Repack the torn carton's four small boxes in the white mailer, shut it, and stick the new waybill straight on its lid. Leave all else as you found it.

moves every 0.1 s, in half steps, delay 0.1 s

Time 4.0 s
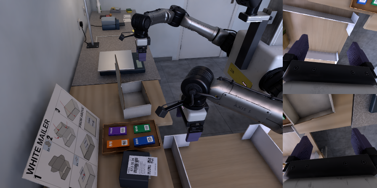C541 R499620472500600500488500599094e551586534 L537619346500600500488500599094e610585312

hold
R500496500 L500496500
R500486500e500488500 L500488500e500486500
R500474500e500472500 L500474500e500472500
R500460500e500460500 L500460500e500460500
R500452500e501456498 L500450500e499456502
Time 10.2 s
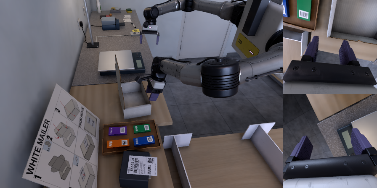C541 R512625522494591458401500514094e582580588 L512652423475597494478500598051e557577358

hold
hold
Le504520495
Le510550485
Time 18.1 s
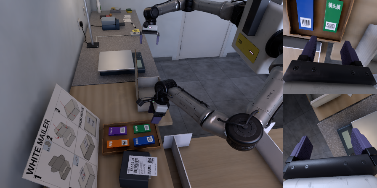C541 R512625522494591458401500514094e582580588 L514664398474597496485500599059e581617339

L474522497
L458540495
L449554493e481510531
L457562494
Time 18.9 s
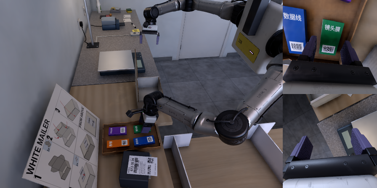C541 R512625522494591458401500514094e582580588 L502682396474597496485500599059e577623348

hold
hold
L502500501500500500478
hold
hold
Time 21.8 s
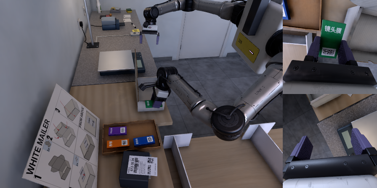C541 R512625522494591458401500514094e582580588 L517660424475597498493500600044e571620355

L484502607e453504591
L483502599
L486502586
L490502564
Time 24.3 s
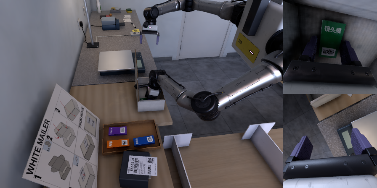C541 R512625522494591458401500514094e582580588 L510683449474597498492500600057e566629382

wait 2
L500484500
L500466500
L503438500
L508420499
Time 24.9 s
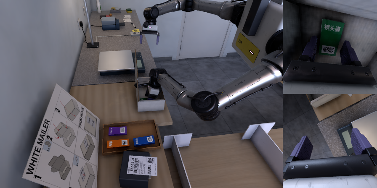C541 R512625522494591458401500514094e582580588 L510680449474597498492500600057e565628381

L518414496
L526420490e490470471
L529440467e499476453
L525460436e512482433
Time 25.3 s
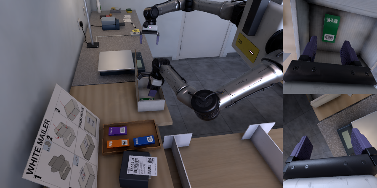C541 R512625522494591458401500514094e582580588 L514664449474597498492500600057e563623377

L522482408e527490414
L517494391e539490403
L515504384e547490402
L512504382e552486406
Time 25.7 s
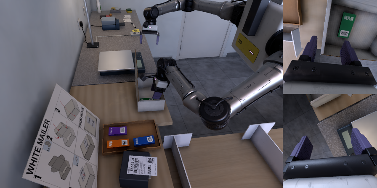C541 R512625522494591458401500514094e582580588 L518658432474597498492500600057e568620360

L506508383e554482410
L501508383500498500500
L498512384500494500500
L494514385500490500500
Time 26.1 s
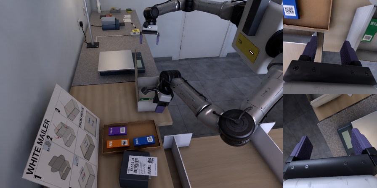C541 R512625522494591458401500514094e582580588 L519659408474597498492500600057e578617342

L489516394500488500500
L486514405500488500500
L488512429500492500500
L492508453500494500500
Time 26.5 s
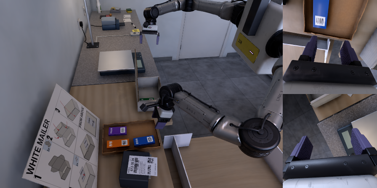C541 R512625522494591458401500514094e582580588 L517663384474597496484500599057e589613330

L496504479
hold
hold
hold
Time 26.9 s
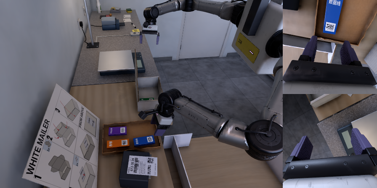C541 R512625522494591458401500514094e582580588 L516663380475597496482500598057e590613329

L493508499
L481516498
L468530495
L459538493
L458546492e476512527
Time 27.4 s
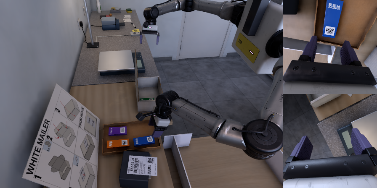C541 R512625522494591458401500514094e582580588 L513667379475597496482500598057e588614331

L462550493
L472550493
L484548498
L494540498
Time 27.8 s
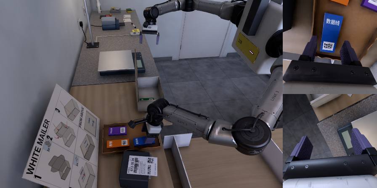C541 R512625522494591458401500514094e582580588 L505676378475597496482500598057e584618336

L499530502
L500516500
hold
hold
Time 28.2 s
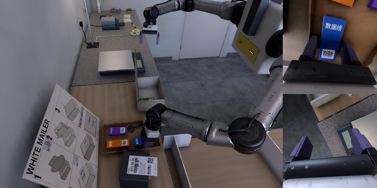C541 R512625522494591458401500514094e582580588 L504683378475597496482500598057e584620338

L500500500500500500477
hold
hold
hold
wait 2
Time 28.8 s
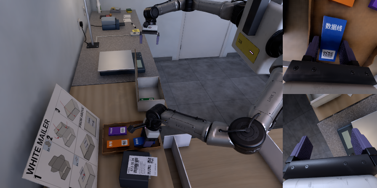C541 R512625522494591458401500514094e582580588 L504683378475597496482500598044e584620338

hold
hold
hold
L500500500500500500490
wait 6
L500486500
L502468501
L502440504
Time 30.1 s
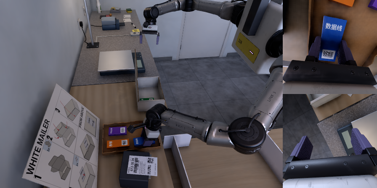C541 R512625522494591458401500514094e582580588 L504682378475597496482500598041e584620338

L506422512
L517418534500504500500
L531430558498506499500
L543450578498508499500e486488504
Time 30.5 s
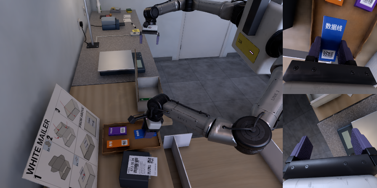C541 R512625521494591458401500514094e582580588 L506668381474597496483500599041e584616335

L548468594500510500500e482498516
L542482605500512500500e475510531
L531490612501510498500e464518548
L518494616501506498500e456520562
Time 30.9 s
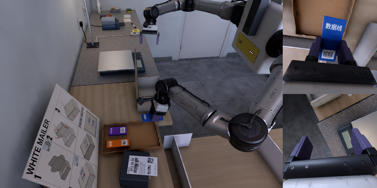C541 R512625521494591458401500514094e582580588 L515660398474596497489501599041e581615338

L506494615
L496498614
L490502615
L486502617
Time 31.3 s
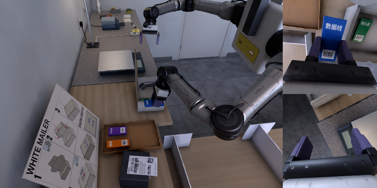C541 R512625522494591458401500514094e582580588 L517659422475597498492500600041e571619353

L483502614
L483502614e462500603
L483502612e468494602
L485500606e474494597
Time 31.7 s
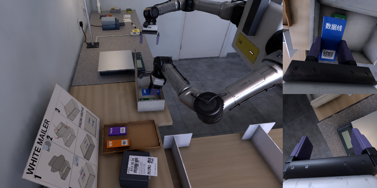C541 R512625522494591458401500514094e582580588 L514660446475597498492500600041e563621374

L488502592
L491502569
L492500545
L497500520
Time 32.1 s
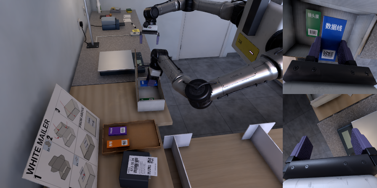C541 R512625522494591458401500514094e582580588 L512660466475597498492500600041e559620394

L499500507
hold
hold
L498510499
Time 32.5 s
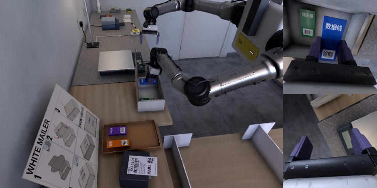C541 R512625522494591458401500514094e582580588 L511660468474597498492500600041e559620395

L496524499
L491544498
L490556500
L491558498
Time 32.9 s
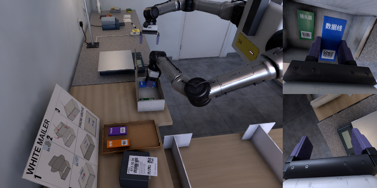C541 R512625522494591458401500514094e582580588 L510668467475597498492500600041e560623396

L493556499
L496550499
L497548500e507510508
L500538500e505508507
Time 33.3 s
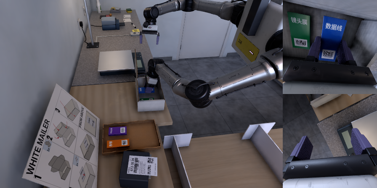C541 R512625522494591458401500514094e582580588 L509679467475597498492500600041e562627398

L498530499499500502513
L500516500
L502506501500500500500
hold
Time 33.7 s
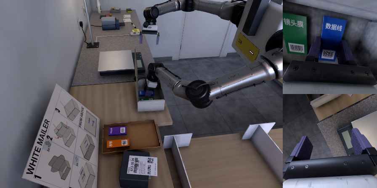C541 R512625522494591458401500514094e582580588 L509683467474597497492501600041e563628399

L500500500
hold
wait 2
L500484500
L502466501
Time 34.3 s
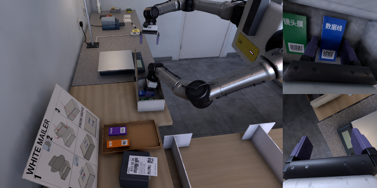C541 R512625522494591458401500514094e582580588 L509683467474597497492500600054e563628399

L504438501
L510420500
L518412496
L526420487e486474469
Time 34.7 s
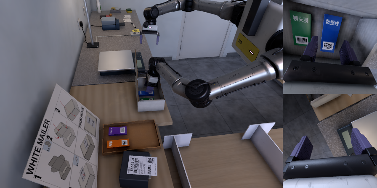C541 R512625522494591458401500514094e582580588 L510670467474597498492500600054e561623396

L528440461e494480447
L523462432e503490426
L519484405e516498406
L516496390
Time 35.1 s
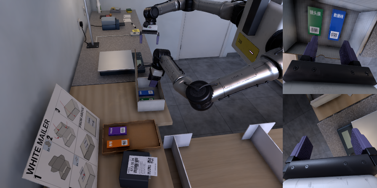C541 R512625522494591458401500514094e582580588 L515659460474596498492500600054e560621387

L515502382
L515504379
L513502380
L508502381e544484400
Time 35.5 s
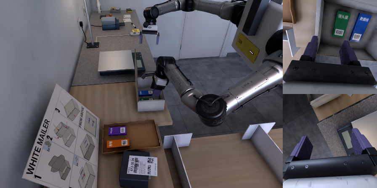C541 R512625522494591458401500514094e582580588 L518658434474597498492500600054e569621360

L494504385e542478411
L474504388500500500503
L450508399
L427512412500500500504
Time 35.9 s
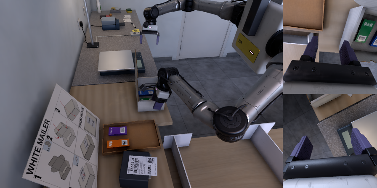C541 R512625522494591458401500514094e582580588 L515659410474597498492500600054e576617345

L407512434
L396510451
L399512463
L408510471
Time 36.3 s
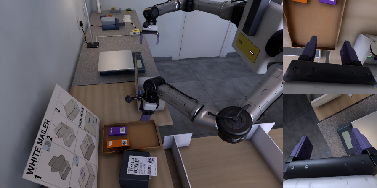C541 R512625522494591458401500514094e582580588 L499662398474597498492500600058e573615347

L431508478
L452504487499500502503
L477504494
hold
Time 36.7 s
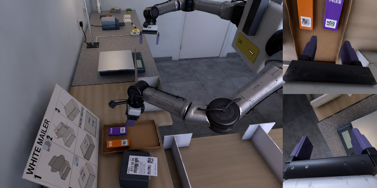C541 R512625522494591458401500514094e582580588 L484663393474597498492500600058e567613355

hold
hold
hold
hold
L487510500
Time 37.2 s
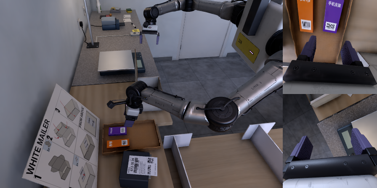C541 R512625522494591458401500514094e582580588 L483664393474596498492500600061e567613355

L474524500
L457540499
L447554496
L453560495
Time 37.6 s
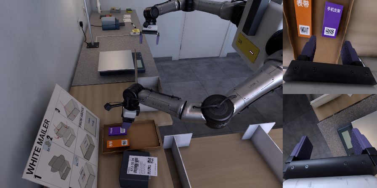C541 R512625522494591458401500514094e582580588 L478668393474597498492500600061e565614361

L467560499500500500500
L484552500
L494542501
L498524499
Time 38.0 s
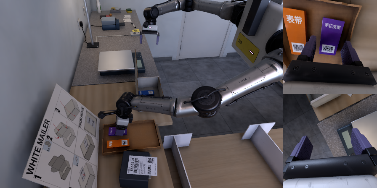C541 R512625522494591458401500514094e582580588 L471681393475597498492500600061e560617376

hold
hold
L501500498500500500477
hold
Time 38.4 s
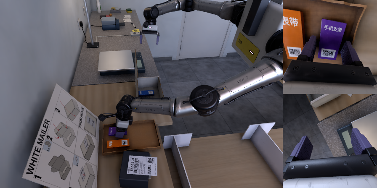C541 R512625522494591458401500514094e582580588 L471683392474597498492500600061e560617377

hold
hold
hold
hold
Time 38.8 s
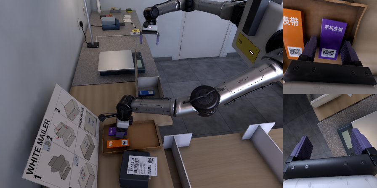C541 R512625522494591458401500514094e582580588 L471683392474597498492500600049e560617376

hold
hold
hold
L500500500500500500490
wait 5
L500486500
L500470500e500486477
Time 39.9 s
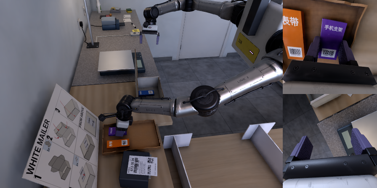C541 R512625522494591458401500514094e582580588 L471683392474597498492500600045e560617376

L503444500e501478460
L510428503e505476448
L531424509
L554434515
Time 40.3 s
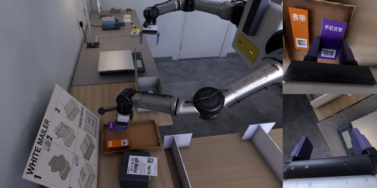C541 R512625522494591458401500514094e582580588 L473671393474597498492500600045e561614369

L579452522
L595470525
L604484529
L606488531e542508444
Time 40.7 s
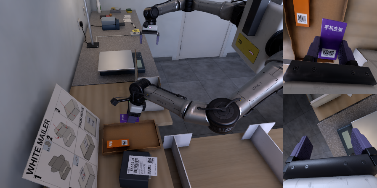C541 R512625522494591458401500514094e582580588 L489662397474596498492500600045e568613354

L603490541e535506459
L597490552
L582492570
L561496587
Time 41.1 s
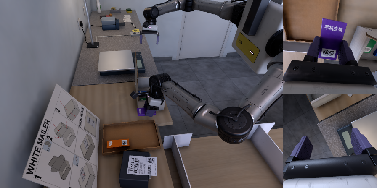C541 R512625522494591458401500514094e582580588 L510660406474596498492500600045e575615345

L534498601
L513500610
L496502612e456512585
L485502608e456506590
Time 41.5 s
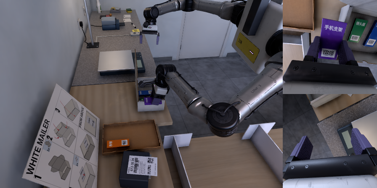C541 R512625522494591458401500514094e582580588 L516660426474597498492500600045e571620355

L483502599e463504585
L486502586
L490502564
L494500543
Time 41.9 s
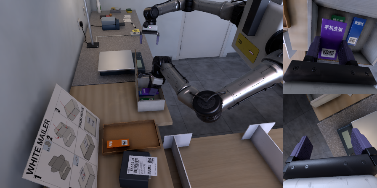C541 R512625522494591458401500514094e582580588 L513660446475597498492500600045e563621373

L497500520
hold
L500500500
L500500500
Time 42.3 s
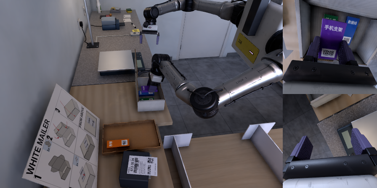C541 R512625522494591458401500514094e582580588 L513660449474597498492500600045e562621378

L500502500
L496514499
L493530499
L490548500
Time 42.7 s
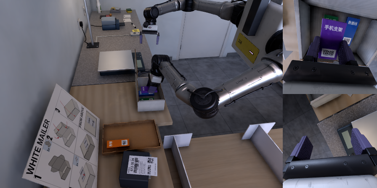C541 R512625522494591458401500514094e582580588 L512662449474597498492500600045e562621378

L490560500
L491562498502500501500
L496558499
L498548499
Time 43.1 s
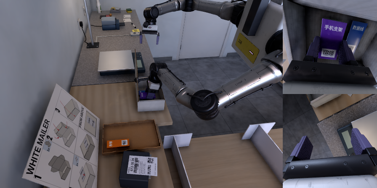C541 R512625522494591458401500514094e582580588 L510674449474597498492500600045e564626380

L500538500500500500513e505508507
L500522500
hold
hold
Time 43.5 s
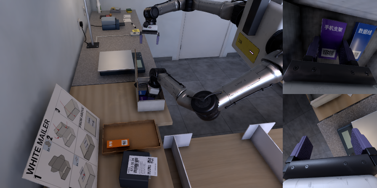C541 R512625522494591458401500514094e582580588 L510681449474597498492500600051e565628381

hold
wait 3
L498486499
L500468500
L503444500
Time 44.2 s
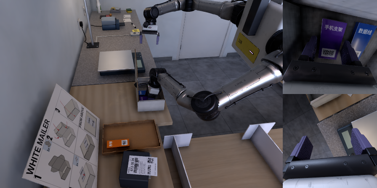C541 R512625522494591458401500514094e582580588 L510680449474597498492500600058e565628381

L510430500
L520424498
L526430493
L528448471e500480459
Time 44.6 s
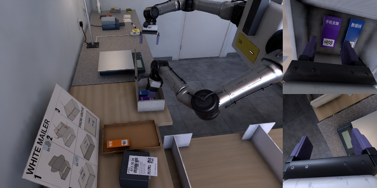C541 R512625522494591458401500514094e582580588 L512667449474597498492500600058e563624378

L524468445
L519484415
L517494398
L513502390
